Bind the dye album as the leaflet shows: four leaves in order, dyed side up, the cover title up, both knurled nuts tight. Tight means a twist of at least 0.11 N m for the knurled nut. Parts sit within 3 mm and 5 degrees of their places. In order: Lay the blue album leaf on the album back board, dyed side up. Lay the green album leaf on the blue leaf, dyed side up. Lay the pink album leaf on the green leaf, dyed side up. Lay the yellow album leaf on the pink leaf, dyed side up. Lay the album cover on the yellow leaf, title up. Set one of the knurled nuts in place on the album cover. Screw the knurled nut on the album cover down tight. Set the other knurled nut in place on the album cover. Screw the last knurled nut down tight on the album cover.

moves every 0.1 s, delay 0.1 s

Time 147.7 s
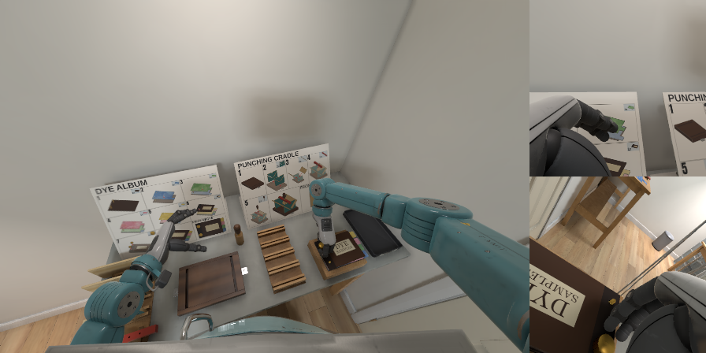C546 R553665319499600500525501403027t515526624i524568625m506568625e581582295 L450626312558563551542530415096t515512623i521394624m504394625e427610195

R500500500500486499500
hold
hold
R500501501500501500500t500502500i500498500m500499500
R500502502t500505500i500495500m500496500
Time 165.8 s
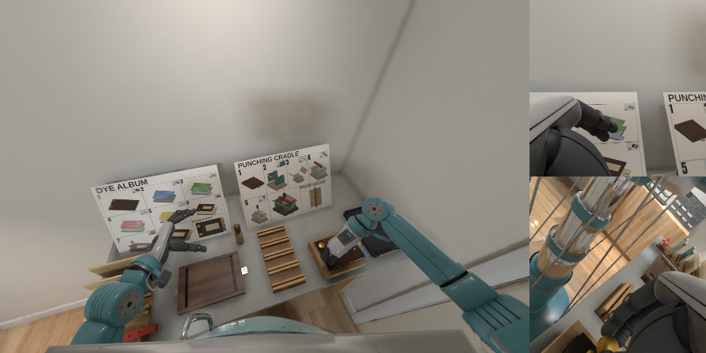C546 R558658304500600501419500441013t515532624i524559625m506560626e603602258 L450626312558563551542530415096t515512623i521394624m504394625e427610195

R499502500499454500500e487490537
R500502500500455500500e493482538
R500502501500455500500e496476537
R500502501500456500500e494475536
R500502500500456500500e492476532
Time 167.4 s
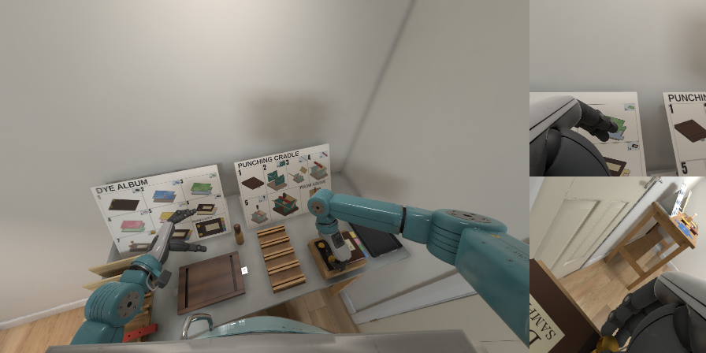C546 R558659304500600500545500411013t515532624i524559625m506560626e595585287 L450626312558563551542530415096t515512623i521394624m504394625e426610195

hold
hold
R500505500
R500509499501500500500
R500509499
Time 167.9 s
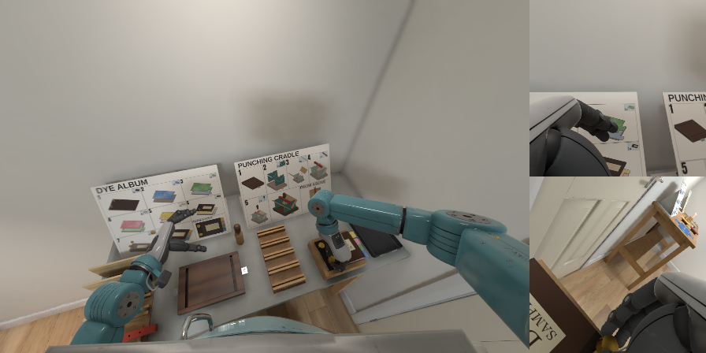C546 R558661304500600500545500411013t516532624i524559625m506560625e594585287 L450626312558563551542530415096t515512623i521394624m504394625e426610195

R500506499
R500505500
R500504500
R500504500
R499504500
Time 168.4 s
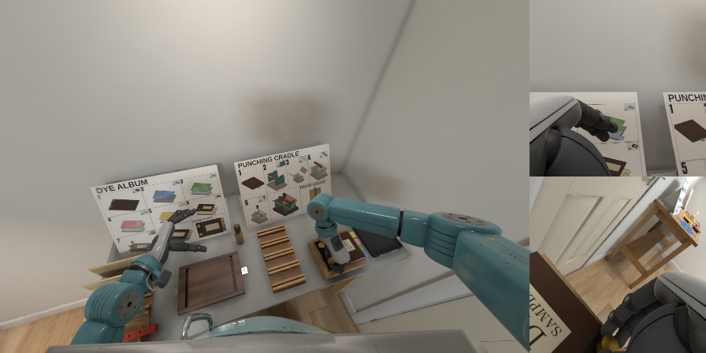C546 R558664304500600500545500411013t516532624i524559625m506560625e594587287 L450626312558563551542530415096t515512623i521394624m504394625e427610195

R500503500500504500500t500507499i499496499m500496498
R500501500500509500500
R500500500500519500500t500508498m500495498
R500500500500529500500t501510497i499496498
R500501500500542500500t501508497e515500489
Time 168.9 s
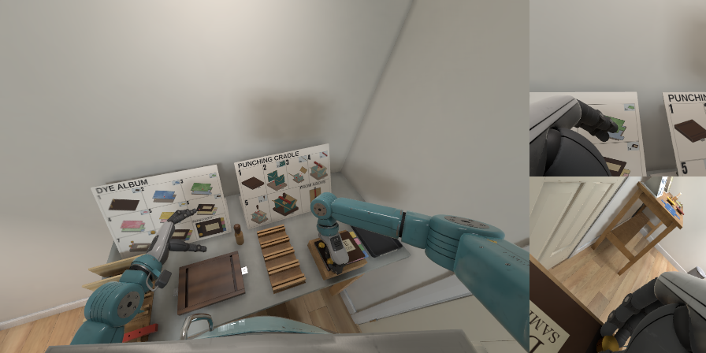C546 R558664304500600500526500403013t515531625i524559626m507560625e594587286 L450626312558563551542530415096t515512623i521394624m504394625e427610195

R500501500500552500500t501507498i499497499
R499500500500556501500t501508498i499496499
R500500500500557501500t501510498
R500500500500557500500t501511497i499495498m499494497
R500500500501557500500e533493466
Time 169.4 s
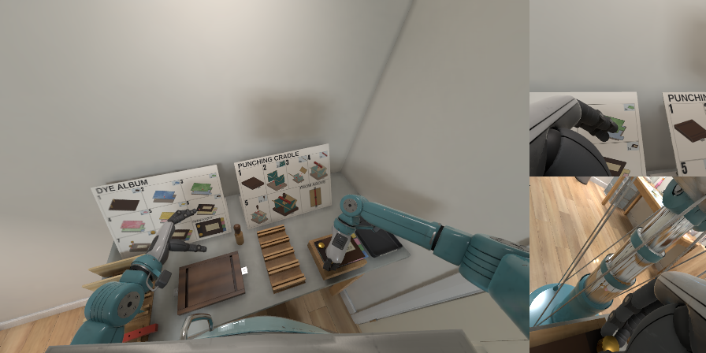C546 R558665304501600500427500431013t516531624i524559625m506560625e609588272 L450626312558563551542530415096t515512623i521394624m504394625e426610195

R500501500501556500500
R500500500501555501500
R500500500501551501500
R500501500500547501500
R499501500500544501500e509502470
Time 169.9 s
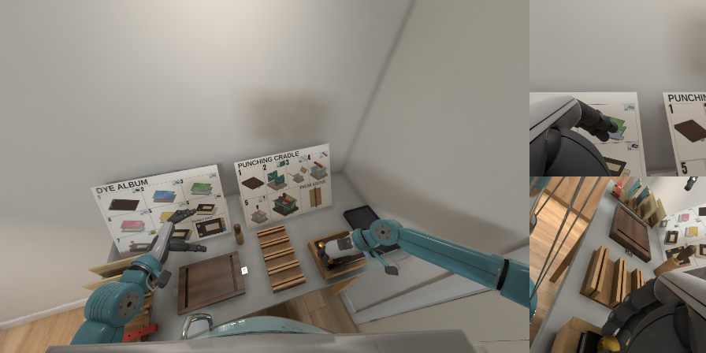C546 R558665304501600500401501513013t516532624i524559625m506560625e621583257 L450626312558563551542530415096t515512623i521394624m504394625e426610195

R498500499501542501500e500516460
R499500499501542500500e492526455
R498500500500545500500
R498500501500549500500e465542447
R499500501501553500500
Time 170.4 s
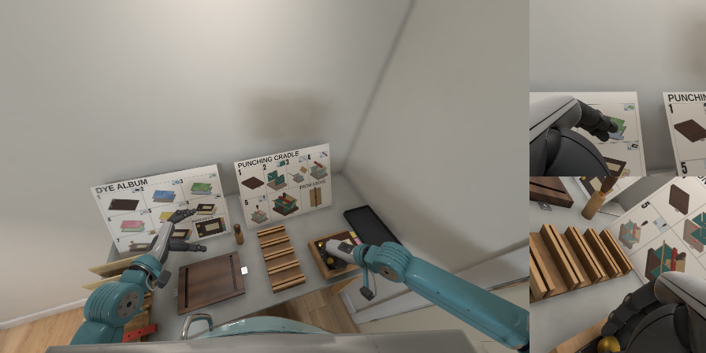C546 R557665304500600500449500586013t515531624i524558624m506560625e616596231 L450626312558563551542530415096t515512623i521394624m504394625e426610195

R501500500501556499500
R501500500500558499500
R500500499500558499500e412534477
R499501499499558499500t500512497i499497499m500495499e431523501
R498501499499557500500e459516526
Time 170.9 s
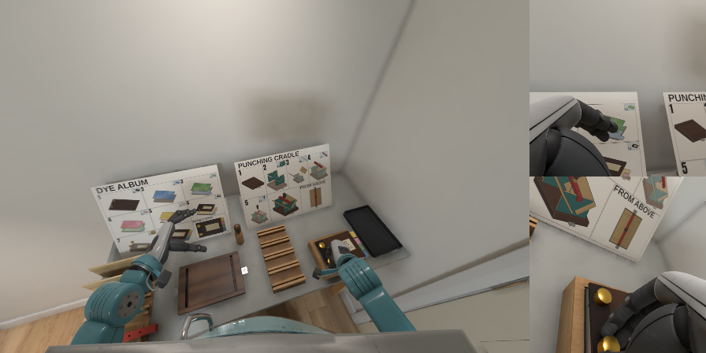C546 R558665304499600500539500592013t515532624i524559625m506560625e584614215 L450626312558563551542530415096t515512623i521394624m504394625e427610195

R498500500500545499500e480510531
R498500500500523499500
hold
hold
Rt501510497i499495499m500493497
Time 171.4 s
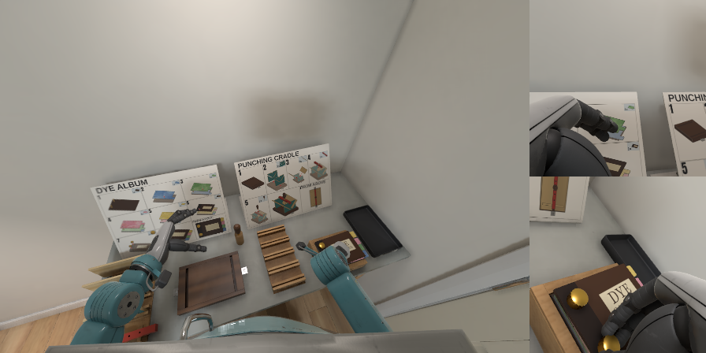C546 R558665304500600501580499561013t515533624i524560625m506561626e572618223 L450626312558563551542530415096t515512623i521394624m504394625e427610195

Rt500505498i500497499m500496498e504500502
R499500500500499500500t500499500i500499500m500499500
R499500500500497500500i500501500m500501500e510499502
R499500499500493500500t500499500i500502500m500502500
R500500500500486500500t500498500i500503500m500503500
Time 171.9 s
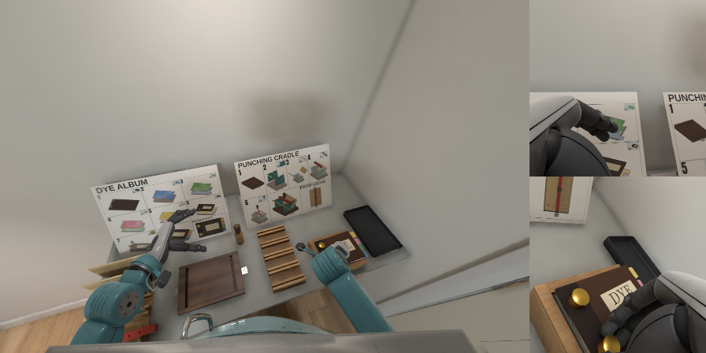C546 R558665304500600501577499563016t515531624i524561625m506562626e574618224 L450626312558563551542530415096t515512623i521394624m504394625e427610195

R500500500500476500500t500497500i500503500m500503500
R501500500500464500500t500495500i500506500m500506500
R501500500500453500500m500504500e564474503
R500500501500446500500
R500500501499443501500
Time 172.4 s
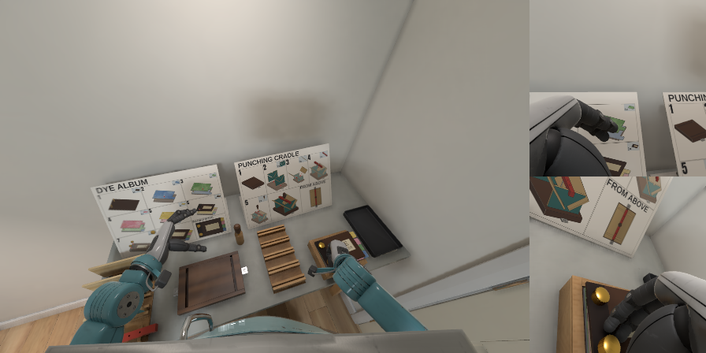C546 R558665304501600501526499597027t515526624i524567625m506568626e594611223 L450626312558563551542530415096t515512623i521394624m504394625e426610195

R499499500499442501500
R499499500499442501500
R501499500500448501500
R503499501500458501500
R502499501500465501500
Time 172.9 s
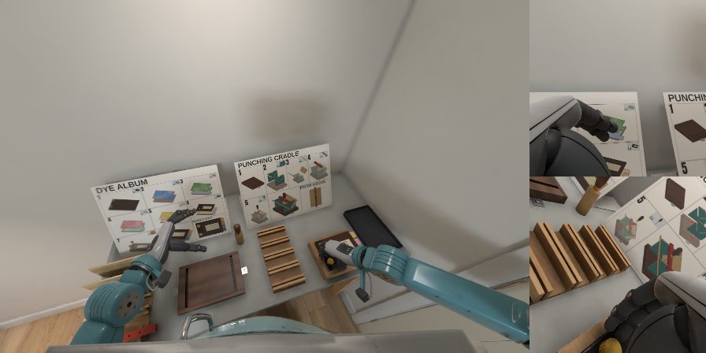C546 R557665304501600500428500569028t515525624i524568625m506568626e624585245 L450626312558563551542530415096t515512623i521394624m504394625e426610195

R502499501499467501500
R502499501499467500500
R501499502500466500500
R499499501500466501500
R498499501500459501500
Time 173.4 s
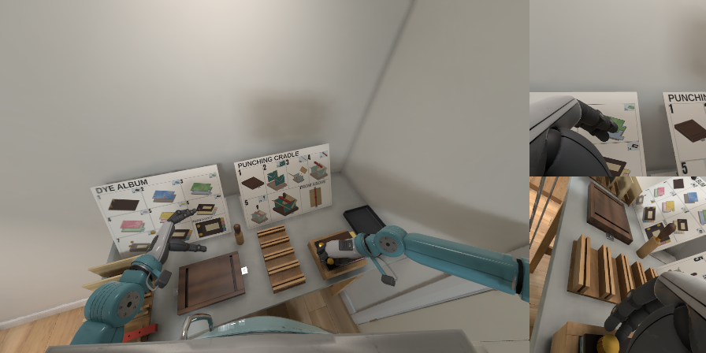C546 R558665304501600500402501521028t515525624i524568625m506568626e624578257 L450626312558563551542530415096t515512623i521394624m504394625e427610195

R499500501500450500500
R499500500499445500500
R499499500499443500500
R500499500500442499500
R500500501500442499500e466502535
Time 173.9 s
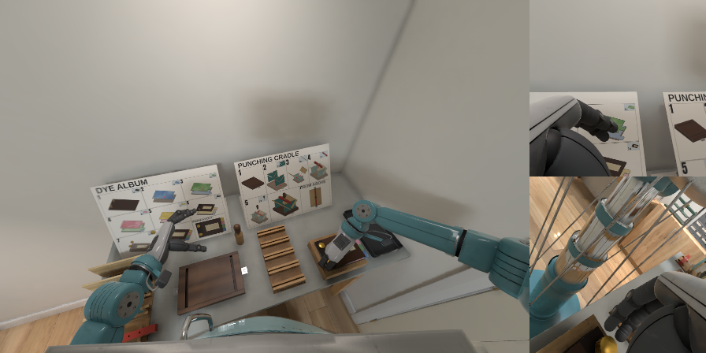C546 R557664304499600500425499434028t515525624i524568625m506568626e613583271 L450626312558563551542530415096t515512623i521394624m504394625e427610195

R500500501500443499500
R500500501500443498500
R500500500501443498500e472495525
R500500501501443499500
R501499501500459499500
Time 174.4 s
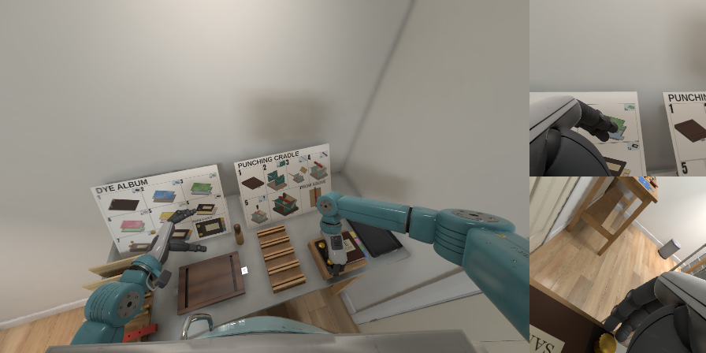C546 R557664304499600500531501405028t515525624i524568625m506568626e595583289 L450626312558563551542530415096t515512623i521394624m504394625e427610195

R500500500500482499500
hold
hold
R501500501500501499500t501502500i500499500m501498499
R501500502500502499500t501505500i500495500m501494499
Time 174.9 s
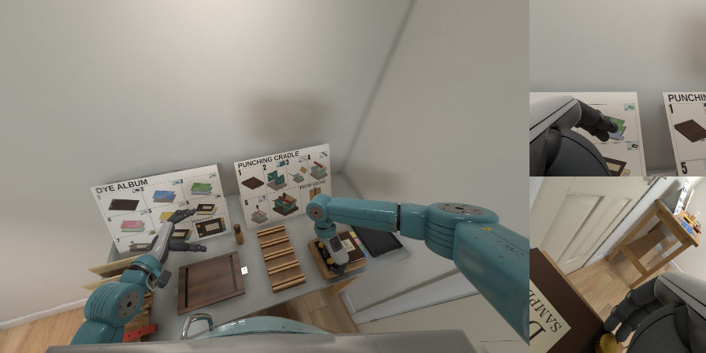C546 R558664304500600500545500411027t515526624i524568625m506568626e593583290 L450626312558563551542530415096t515512623i521394624m504394625e427610195

R501500502500502500500
R500500500500502500500t500505500i500495500m500495500
R500500500500503500500t500504500i500495500m499500500
R500500500500505500500i500495500
R500500501500511500500t500501500i500499500m500498500
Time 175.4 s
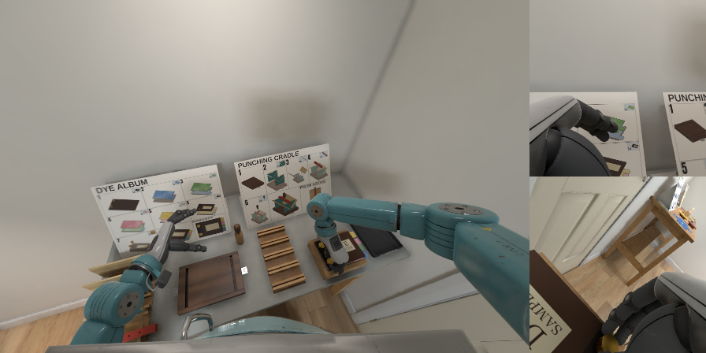C546 R558664304501600500541500409016t515531624i524562626m506563625e593583290 L450626312558563551542530415096t515512623i521394624m504394625e426610195

R500500500500519500500t500505499i499498499m500496499
R500501500500534500500t501506498
R500501500500549500500t501507498i499497499e522500485
R500500500501557501500i499497499m500497499
R500500500501559501500
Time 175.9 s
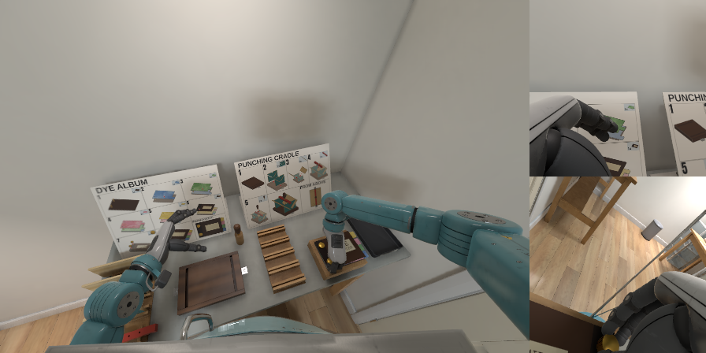C546 R558664304501600500482500402014t515533624i524561625m506562625e598583286 L450626312558563551542530415096t515512623i521394624m504394625e426610195

R500500500500558501500
R500500500500558500500e533494467
R500500500500558500500
R500500500501557501500
R500500500501551501500t501508497i499496498m500496498
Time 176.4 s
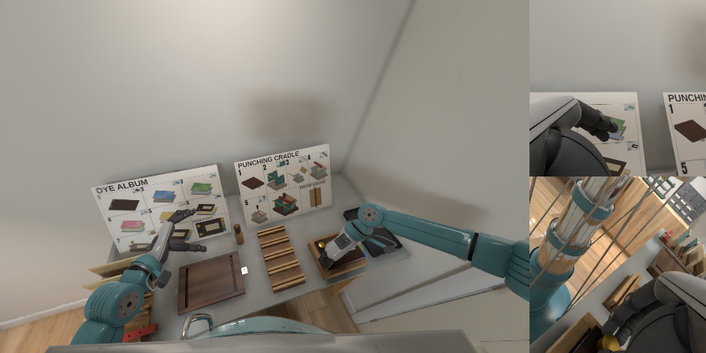C546 R558665304501600500402501479014t516532624i524561625m506562625e619580265 L450626312558563551542530415096t515512623i521394624m504394625e426610195

R500500500501544500500t501509497i499495498m500495498
R500500500500539500500t501510497
R499500499500537501500e508502477
R498500499500536501500e503514468
R498500499500536501500e498522463
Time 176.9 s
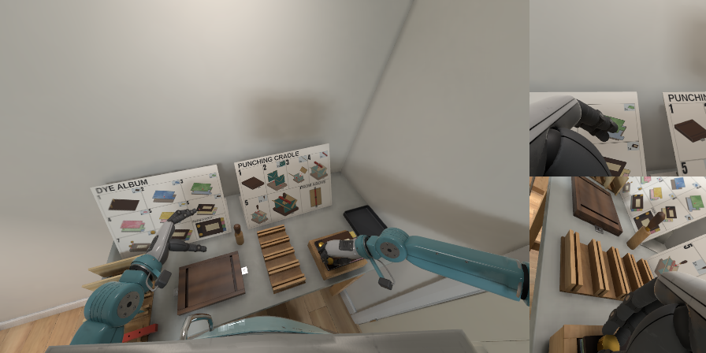C546 R558665304501600499410501545014t515533624i523561625m507562625e625578256 L450626312558563551542530415096t515512623i521394624m504394625e426610195

R498500500501539500500
R498500500501544500500
R499500500501548500500
R499500500500554499500
R500500500500558499500
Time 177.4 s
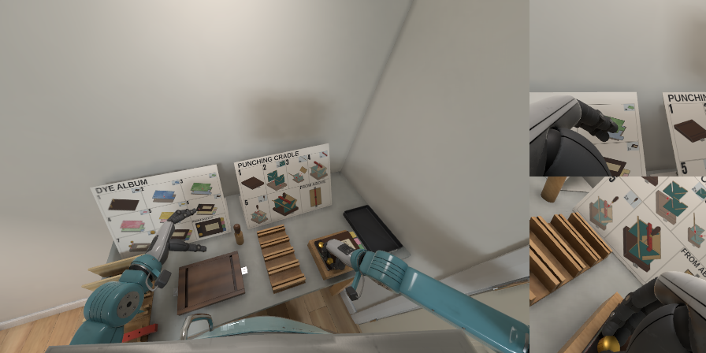C546 R557664304500600500468500595014t514532624i523560625m507562625e618594235 L450626312558563551542530415096t515512623i521394624m504394625e426610195

R500500500501560499500
R500501500500560499500
R499501499499560499500e419531498
R497500499499552499500e441519515
R497500499500530499500
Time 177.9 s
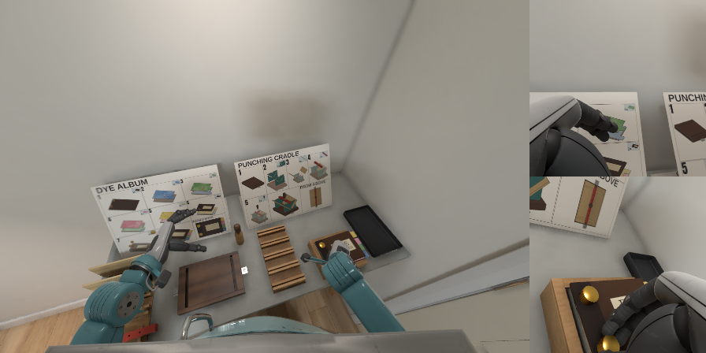C546 R558665304500600500574500568014t515533624i523560625m507562625e577617223 L450626312558563551542530415096t515512623i521394624m504394625e427610195

R498500499
R499500499499502500500
hold
hold
hold
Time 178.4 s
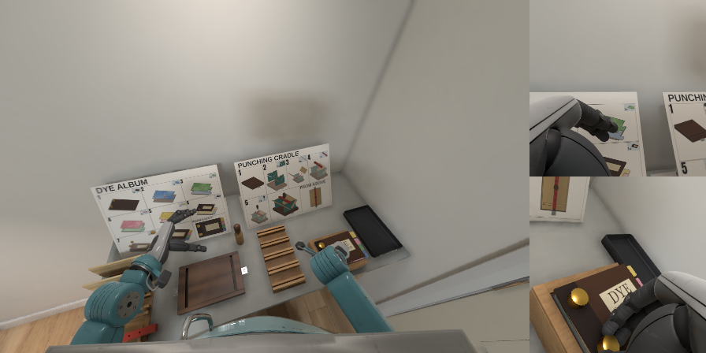C546 R557665304500600500580500560014t515533624i523561625m507562625e574618225 L450626312558563551542530415096t515512623i521394624m504394625e427610195

R499500499500499500500t502509497i500497499m499495498
R499500500500498500500t501504499i500499500m500498499
R500500500500495500500t500499500i499500500m501500500
R500499500500491500500t500498500i500501500m500501500
R500500500500482500500t500498500i500502500m500502500e526494497
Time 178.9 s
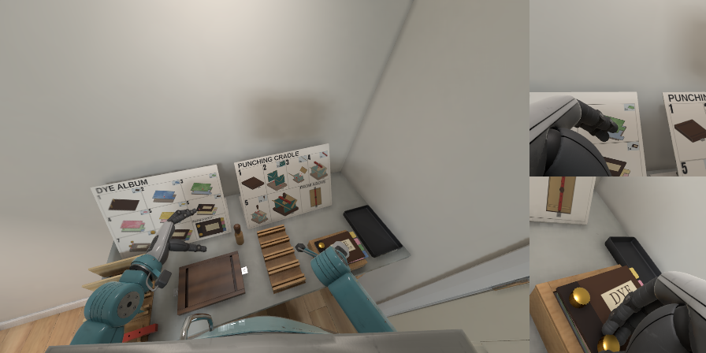C546 R557665304500600500575500566016t515531624i523562625m507563625e576618224 L450626312558563551542530415096t515512623i521394624m504394625e427610195

R500500500500471500500t500498500i500502500m500502500
R500500500500458500500t500496500i500503500m500504500
R501500500499448500500t500497500e568469506
R501500499499443500500t500497500i500502500
R500500500499443501500i500502500
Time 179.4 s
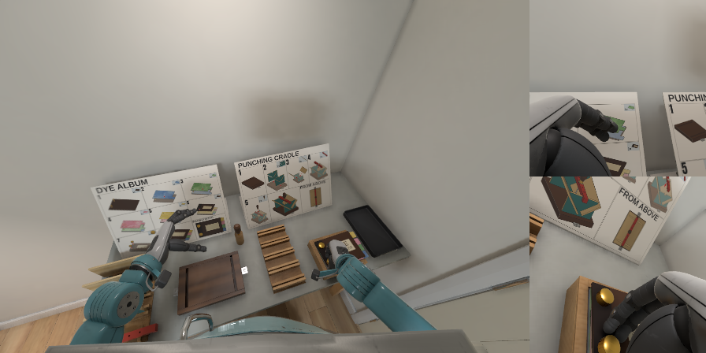C546 R557665304502600500516500599024t515528624i524565625m507567625e598610224 L450626312558563551542530415096t515512623i521394624m504394625e426610195

R499500500499443501500i500502500
R501499501499444501500
R503499501500452502500
R503499502500461502500
R502499501499465501500
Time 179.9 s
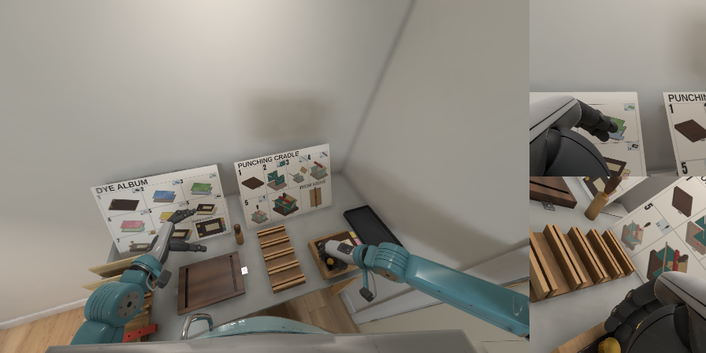C546 R557665304501600500424500564026t515527624i524567625m506568625e624583247 L450626312558563551542530415096t515512623i521394624m504394625e426610195

R502499501499466500500
R501500502500467500500e497488528
R500500502500467500500
R500499502499463500500
R499499500499454501500
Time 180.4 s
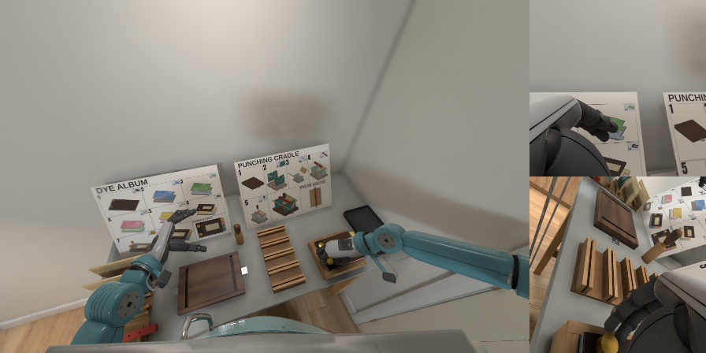C546 R558665304502600500400502507026t515527624i524567625m506568625e622579261 L450626312558563551542530415096t515512623i521394624m504394625e427610195

R498499501499446501500
R498500501500443500500
R499500501500442500500
R500500500499442499500e465504537
R500500501499443499500
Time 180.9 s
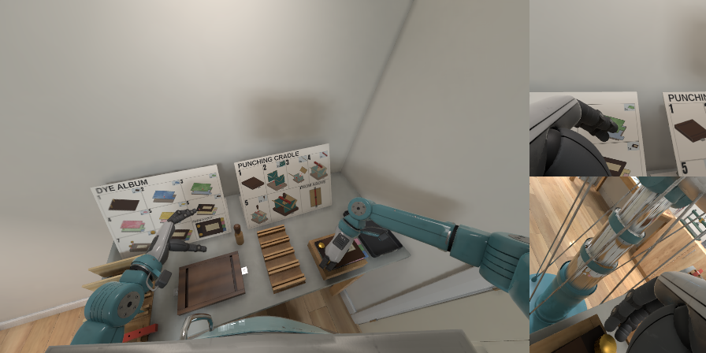C546 R557665304499600500442500418026t515527624i524567625m506568625e607584278 L450626312558563551542530415096t515512623i521394624m504394625e427610195

R500500501500443499500
R499500501500443499500e470496526
R499500501501443499500
R500499501501451499500
R500500500500473499500
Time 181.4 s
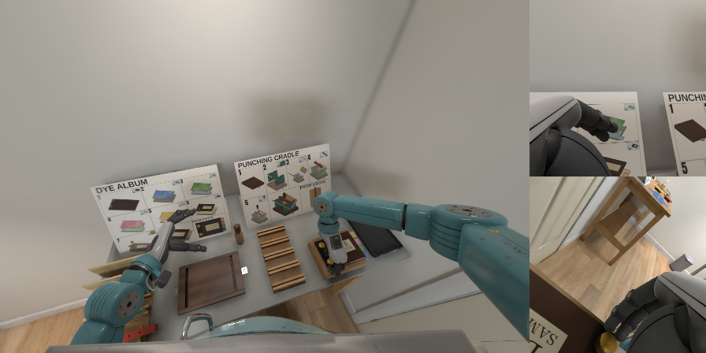C546 R557664304499600500531500405026t515527624i524567625m506568625e595582289 L450626312558563551542530415096t515512623i521394624m504394625e427610195

R500500500
R500501500500499499500
R500500500
Rt500503501i500497501m500495500
R501501500t500504501i500496501
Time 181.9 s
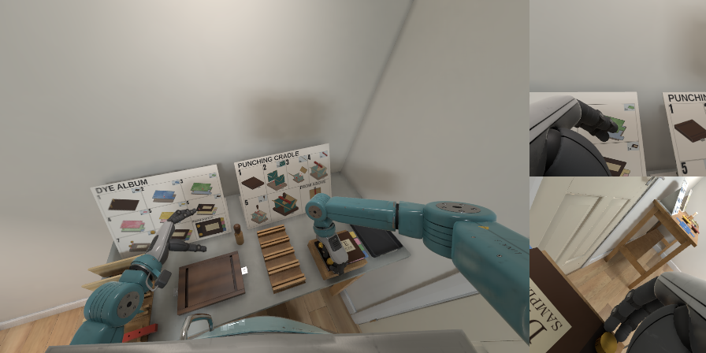C546 R557664304500600500545500411026t515527624i524567625m506568625e592582291 L450626312558563551542530415096t515512623i521394624m504394625e427610195

R502501500i500495500m500495500
R502501500500501500500t500505500i500493500m500495500
R501500500500502500500t500506500i500493500m500497500
R500500500500504500500t500504500i500498500m500500499
R500500500500507500500t501505498i499498498m500498498
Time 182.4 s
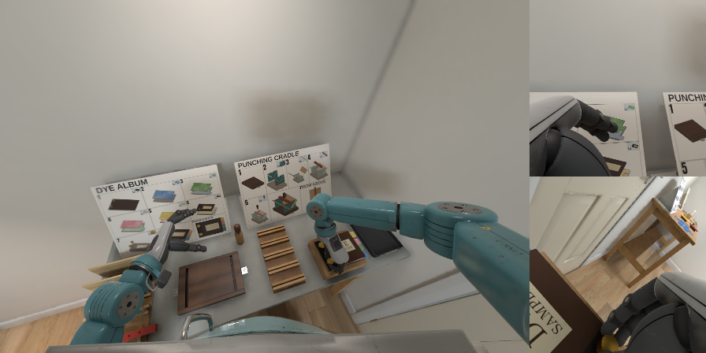C546 R558664304501600500543500410015t515531625i524561627m506562626e592582290 L450626312558563551542530415096t515512623i521394624m504394625e427610195

R500500500500512500500t501509497i499496498m500495498
R500500500501523500500e508499496
R500500500501540500500
R500500500500553500500
R500500500500557500500i499495498
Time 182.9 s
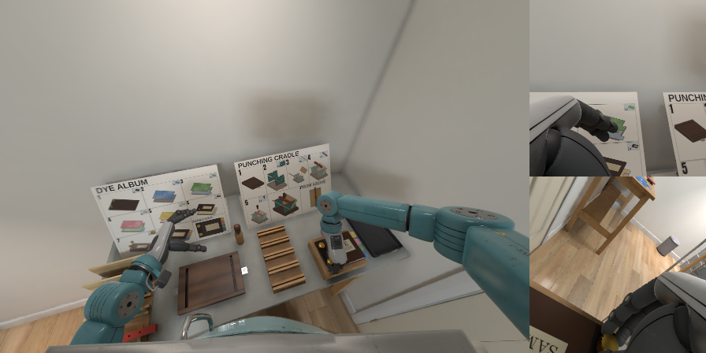C546 R558665304501600500497500400014t515532625i524561626m507561625e597583288 L450626312558563551542530415096t515512623i521394624m504394625e427610195

R500500500501558501500e534497473
R500500500501558501500t502510497i499495498
R500500500500558501500t502511496i499494498m499495498
R500500500500558500500t502512496
R500500500501556500500
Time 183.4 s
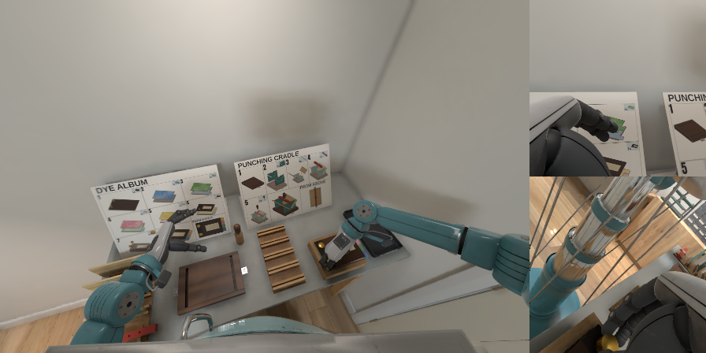C546 R558665304501600500411501455013t515532624i524561625m506561625e613582273 L450626312558563551542530415096t515512623i521394624m504394625e426610195

R500499500501548501500e522487473
R500500499501542501500
R500501499500539500500e511496479
R498500499500537501500e507507473
R498500498501535501500e502518466
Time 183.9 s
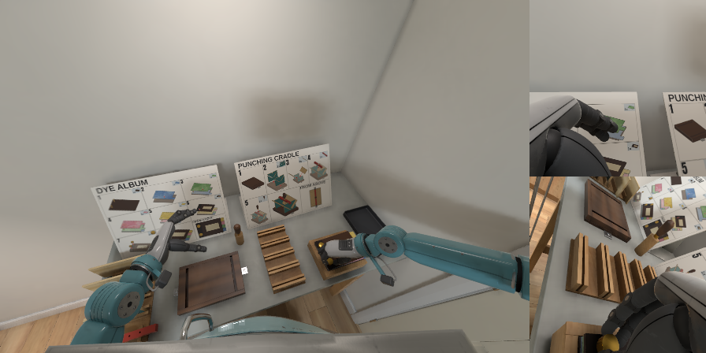C546 R558665304501600499409501542013t515532624i524560625m506561625e625578255 L450626312558563551542530415096t515512623i521394624m504394625e426610195

R498500499501536500500
R498500499500540500500
R498500500500544500500e480537455
R498500500501550499500
R499500500501556499500
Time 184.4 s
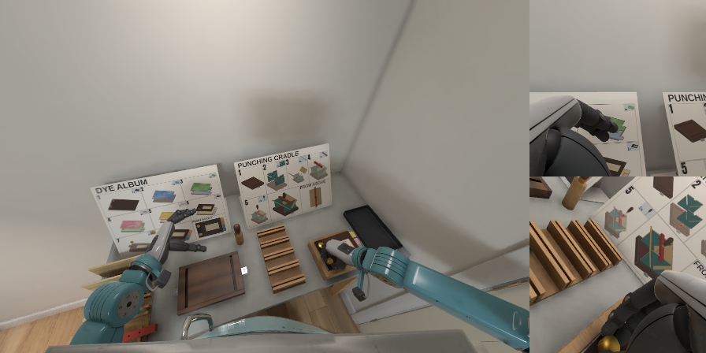C546 R557665304500600499463501593013t514532624i524559625m506561625e617595234 L450626312558563551542530415096t515512623i521394624m504394625e426610195

R500500500501559499500e437549462
R500500500501560499500
R499500499500560499500
R499501498499560499500e423530502
R498500499499546499500
